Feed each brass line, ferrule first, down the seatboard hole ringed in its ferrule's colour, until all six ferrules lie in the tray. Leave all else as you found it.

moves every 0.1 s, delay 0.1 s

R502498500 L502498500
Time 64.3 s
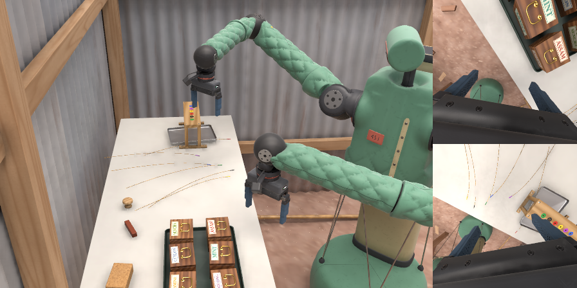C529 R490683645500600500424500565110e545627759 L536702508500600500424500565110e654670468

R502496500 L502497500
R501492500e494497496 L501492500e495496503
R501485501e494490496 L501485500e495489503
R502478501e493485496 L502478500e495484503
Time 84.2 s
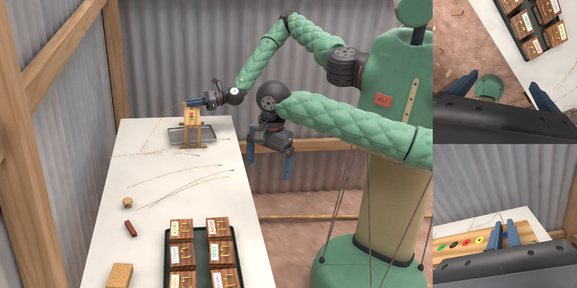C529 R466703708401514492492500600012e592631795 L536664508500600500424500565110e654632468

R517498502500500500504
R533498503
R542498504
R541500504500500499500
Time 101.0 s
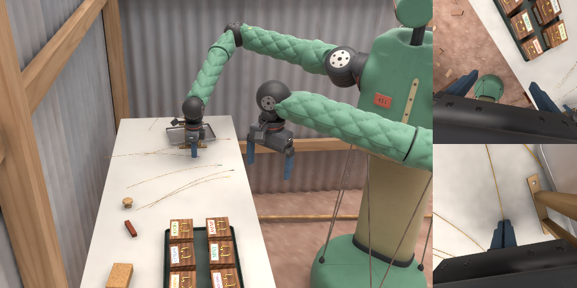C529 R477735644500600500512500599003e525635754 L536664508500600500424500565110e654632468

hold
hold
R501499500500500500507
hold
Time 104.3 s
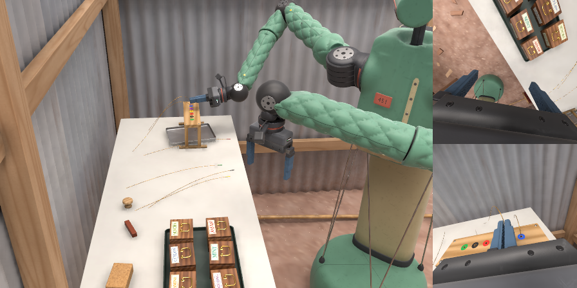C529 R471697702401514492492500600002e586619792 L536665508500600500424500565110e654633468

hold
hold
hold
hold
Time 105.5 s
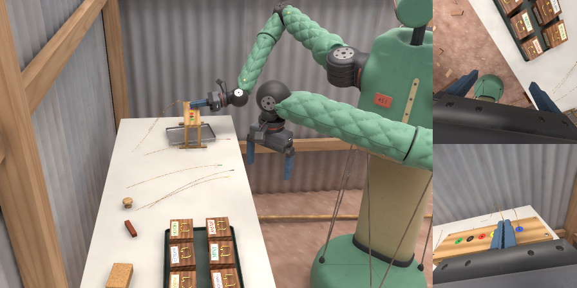C529 R471702702401514492492500600002e583621791 L536665508500600500424500565110e654632468

hold
hold
hold
hold
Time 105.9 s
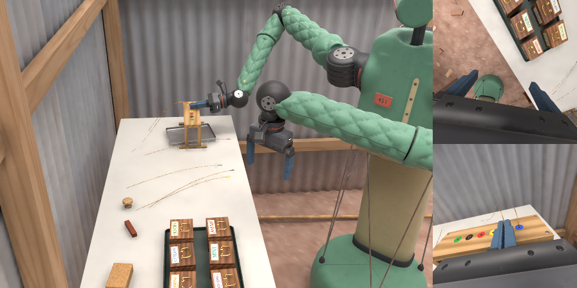C529 R471703702401514492492500600002e583622791 L536665508500600500424500565110e654632468

R501495500
R501491500
R501488500
R502488500
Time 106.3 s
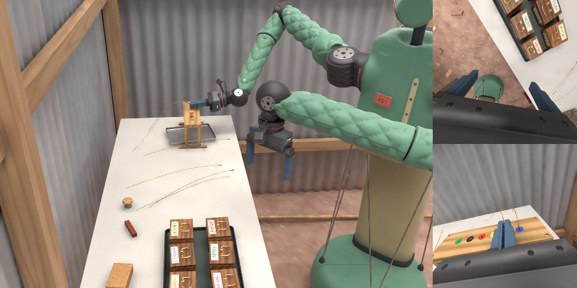C529 R470701702401514492492500600002e584620791 L536665508500600500424500565110e654632468

R501487500
R500487501
R500491501
R501496500
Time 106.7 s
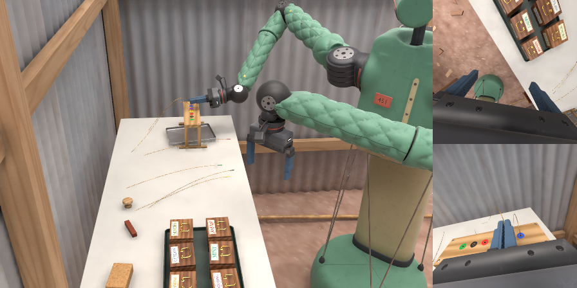C529 R470696702401514492492500600002e586619792 L536665508500600500424500565110e654632468

hold
hold
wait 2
R502502500
R502506500
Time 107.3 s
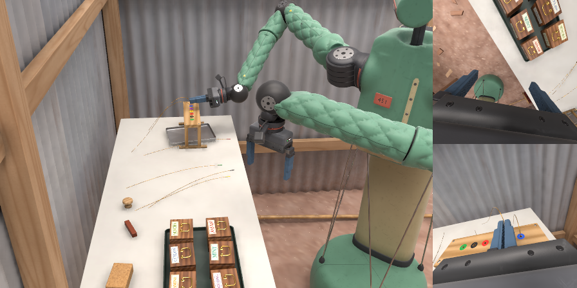C529 R470697702401514492492500600002e586619792 L536665508500600500424500565110e654632468

R502508500
R502507500
R502506501
R502505500
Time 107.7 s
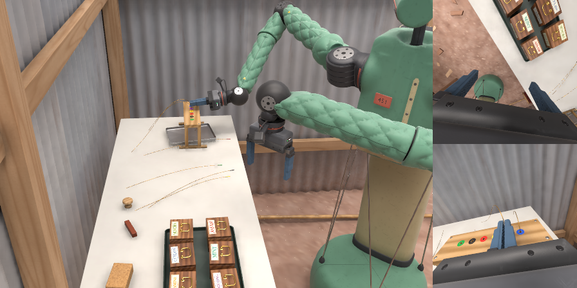C529 R471701702401514492492500600002e584621791 L536665508500600500424500565110e654632468

R502504500
R502504500
hold
hold
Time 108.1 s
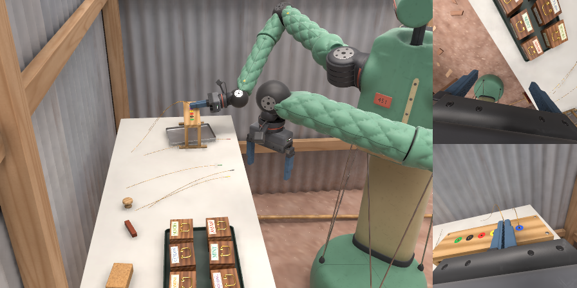C529 R471703702401514492492500600002e583622791 L536665508500600500424500565110e654632468

hold
R501498500500500500510
hold
hold
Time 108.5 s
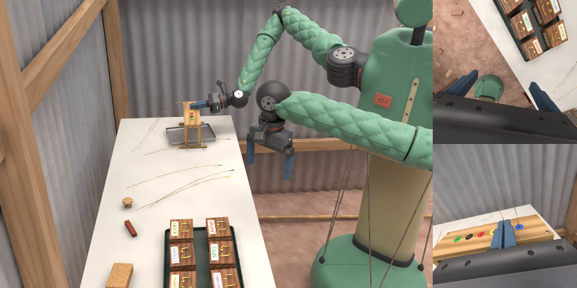C529 R471703702401514492492500600006e583622791 L536665508500600500424500565110e654632468

hold
hold
R496494500
R487486499
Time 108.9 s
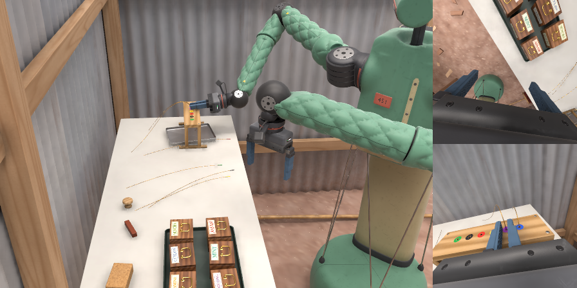C529 R470703702401514492492500600012e583622791 L536665508500600500424500565110e654632468

R482483498
R483483499
R489488500
R496493500
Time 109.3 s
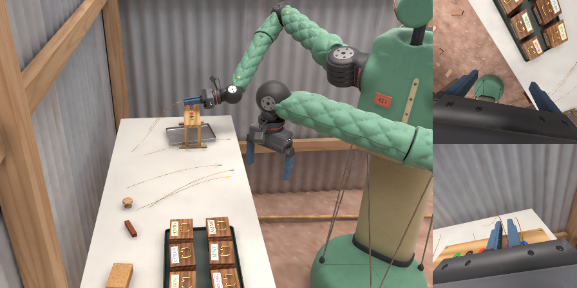C529 R463697701401514492492500600012e582621790 L536665508500600500424500565110e654632468

hold
R502498500500500500497
hold
R501498500
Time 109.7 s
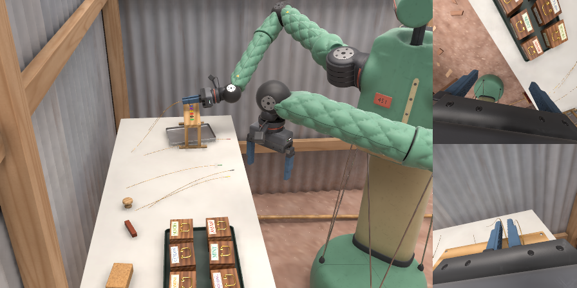C529 R462697701401514492492500600009e581621790 L536664508500600500424500565110e654632468

R501498500500500501497
hold
R501498501500500500497
hold
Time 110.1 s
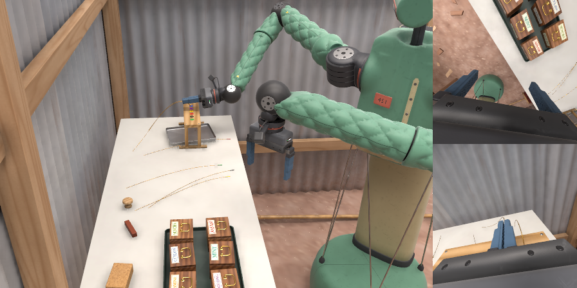C529 R462697701401514492492500600000e581621790 L536665508500600500424500565110e654632468

hold
R502498500
R505503500
R509509501
